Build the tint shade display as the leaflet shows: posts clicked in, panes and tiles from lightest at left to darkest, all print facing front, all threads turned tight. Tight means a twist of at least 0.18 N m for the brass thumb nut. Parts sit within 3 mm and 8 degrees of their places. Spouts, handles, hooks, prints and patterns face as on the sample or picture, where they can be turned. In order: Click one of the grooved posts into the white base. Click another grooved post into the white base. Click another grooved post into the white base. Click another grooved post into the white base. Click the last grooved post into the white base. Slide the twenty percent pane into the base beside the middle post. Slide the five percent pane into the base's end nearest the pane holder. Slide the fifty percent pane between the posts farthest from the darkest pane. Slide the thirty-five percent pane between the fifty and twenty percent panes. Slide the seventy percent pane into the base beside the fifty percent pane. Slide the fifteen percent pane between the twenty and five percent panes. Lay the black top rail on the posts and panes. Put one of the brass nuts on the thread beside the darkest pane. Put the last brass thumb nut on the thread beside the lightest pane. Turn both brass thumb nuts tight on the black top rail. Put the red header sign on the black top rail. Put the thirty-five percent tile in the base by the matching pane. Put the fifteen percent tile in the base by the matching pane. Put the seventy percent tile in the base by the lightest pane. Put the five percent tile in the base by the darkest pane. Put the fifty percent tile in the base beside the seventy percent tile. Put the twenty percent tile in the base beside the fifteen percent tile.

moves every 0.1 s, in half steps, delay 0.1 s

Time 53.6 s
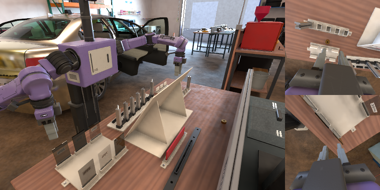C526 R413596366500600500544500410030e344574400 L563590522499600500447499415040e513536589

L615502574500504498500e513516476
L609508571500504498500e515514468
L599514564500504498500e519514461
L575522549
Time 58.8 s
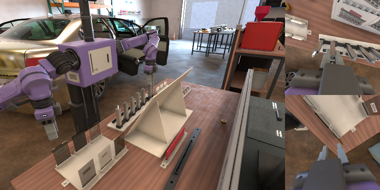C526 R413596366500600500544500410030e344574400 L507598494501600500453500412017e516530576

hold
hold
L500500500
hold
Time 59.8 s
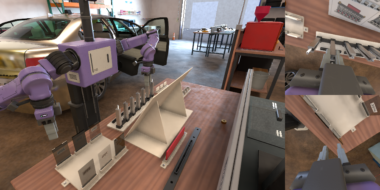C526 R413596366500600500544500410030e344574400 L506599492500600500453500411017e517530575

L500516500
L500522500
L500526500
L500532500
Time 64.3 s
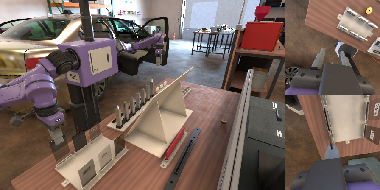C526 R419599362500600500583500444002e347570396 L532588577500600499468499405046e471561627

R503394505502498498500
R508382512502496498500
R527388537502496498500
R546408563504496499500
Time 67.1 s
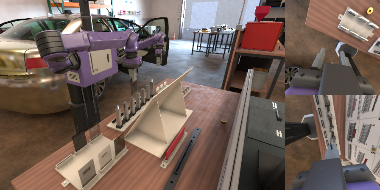C526 R485575453505599509589500454002e419519392 L532588577500600500468499405046e471561627

hold
hold
R500506500e504508499
R502510502e507512497
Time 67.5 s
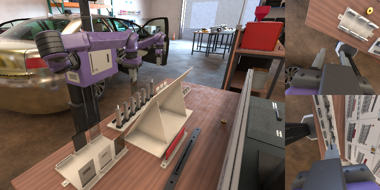C526 R485575453505599510589500454002e419519392 L532588577500600500468499405046e471561627

R502516502
R502518502
R502520502
R500520502
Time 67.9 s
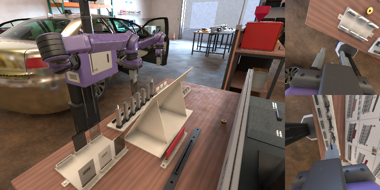C526 R485577453505599510589500454002e420521392 L532588577500600500468499405046e471561627

R500516500
R500512500
R498508498
R497506495
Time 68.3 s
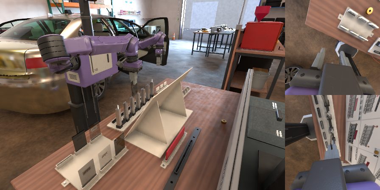C526 R486580453505599510589500454002e420522392 L532588577500600500468499405046e471561627

R498506498495500503500
R500508500493500505500
R501510504488500508500
R503512507486500507500
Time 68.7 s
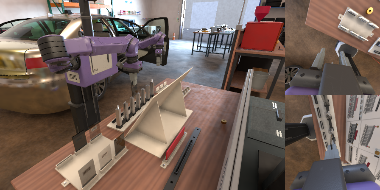C526 R486581453505599509589500454002e421522392 L532588577500600499468499405046e471561627

R505514507486500507500
R503514505489500506500
hold
R502504500496500501500
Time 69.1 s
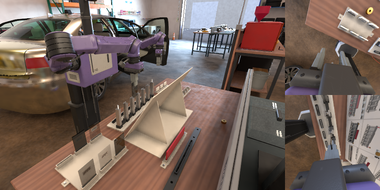C526 R486583455500600501589500454002e426519396 L532588577500600500468499405046e471561627

hold
hold
hold
R500510500
R500522500
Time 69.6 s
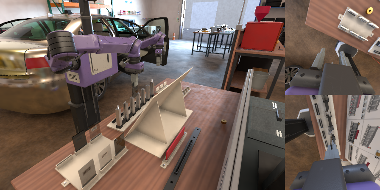C526 R486584455500600500589500454002e426519397 L532588577500600500468499405046e471561627

R500544500e510526494
R500562498
R500576498
R500578498
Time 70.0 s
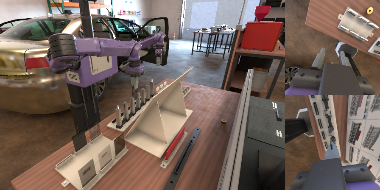C526 R486589455500600500589500454002e428522396 L532588577500600500468499405046e471562627

R500568500
R500556500e513530497
R500540498
R500530498
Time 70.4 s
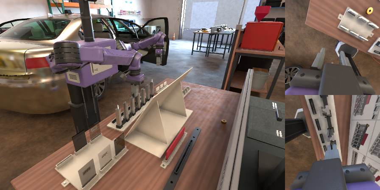C526 R486602455500600500589500454002e430529395 L532588577500600500468499405046e471561627

R500518498
hold
hold
hold
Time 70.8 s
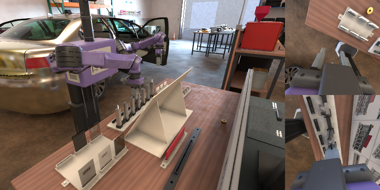C526 R486605455500600500589500454002e431530395 L532588577500600500468499405046e471561627

R500500500500500500527
hold
hold
R500500500
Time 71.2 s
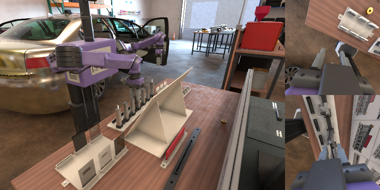C526 R486605455500600500589500454029e431530395 L532588577500600500468499405046e471561627

R500498500
R500488500
R500474500
R500446500
R495424495e480466500
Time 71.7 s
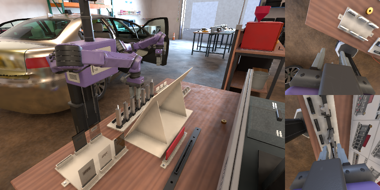C526 R487603455500600500589500454029e430529395 L532588577500600500468499405046e471561627

R475418472500502500500e452466484
R451428444500504500500e424478465
R428454419500506500500e395492448
R413476401e375510444
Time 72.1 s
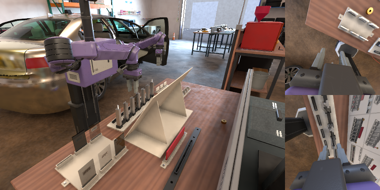C526 R482590450501600500588500452029e424524393 L532588577500600499468499405046e471561627

R404494393500504502500e364526446
R403500391500504502500e356538455
R403502391500504502500e352546466
R403502391500506502500e351558478
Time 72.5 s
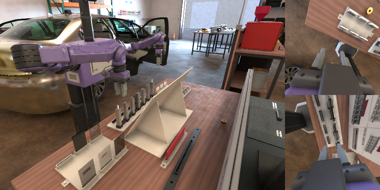C526 R466588430501600501587499450029e396529382 L532588577500600499468499405046e471562627

R402504393
R405506391500504502500
R405514391500504502500
R407524392500506502500
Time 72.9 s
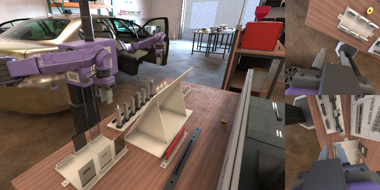C526 R452589414501600501585500448029e377537381 L532588577500600499468499405046e471561627

R406536394
R409546399498504502500
R416550408
R428550419497504503500
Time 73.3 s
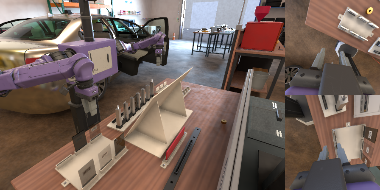C526 R438594397501600501584500446029e357551386 L532588577500600499468499405046e471561627

R446540439
R462530457
R480516477500502502500
R490508490
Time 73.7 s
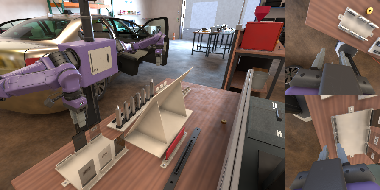C526 R429600387500600500583500444029e347559393 L532588577500600500468499405046e471561627

hold
hold
hold
R502500492
R504502482
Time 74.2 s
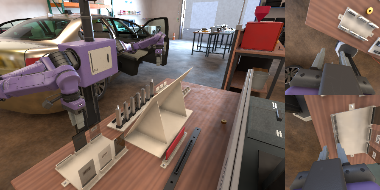C526 R428601386500600501583501444029e346560394 L532588577500600500468499405046e471561627

R507506467
R509510457
R508518461
R506526473
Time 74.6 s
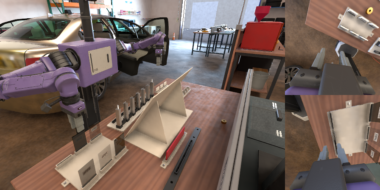C526 R429602381500600501583501444029e347559393 L532588577500600500468499405046e471561627

R503534486
R501534494
R500532500
R500526500
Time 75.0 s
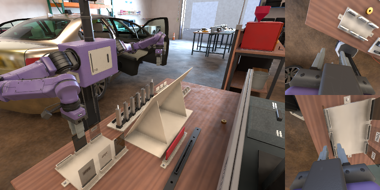C526 R430607378500600501583501444029e348559392 L532588577500600500468499405046e471561627

R500518500
hold
hold
hold
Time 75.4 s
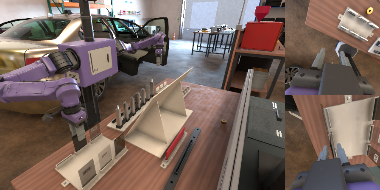C526 R430610378500600501583501444029e348560393 L532588577500600500468499405046e471561627

R500500502500500500470
hold
hold
hold
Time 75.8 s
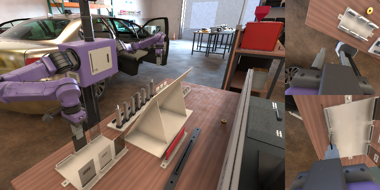C526 R430610378500600500583501444002e347560393 L532588577500600500468499405046e471561627

R500498500
R500490500
R500480498
R500462498
R500448500
R502436500
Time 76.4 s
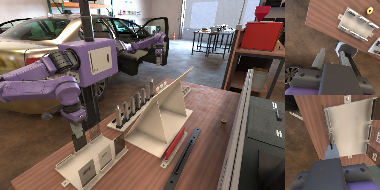C526 R430607378500600500583500444002e348560392 L532588577500600500468500405046e471561627

R508430502
R524426503
R542424505498498502500
R566418506496496501500
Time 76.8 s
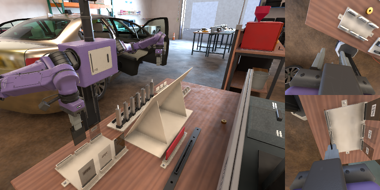C526 R431596379500600500583500444002e350557391 L532588577500600500468500405046e471561627

R584412510495494503500
R595410514495494503500
R600410520495494503500
R601420532496496501500
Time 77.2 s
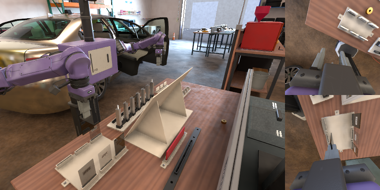C526 R445581380498600498585501447002e367542382 L532588577500600500468500405046e471561627

R602434549496496501500
R597458570496496499500
R591480589496494499500e598446503
R578498605496496499500e589458507
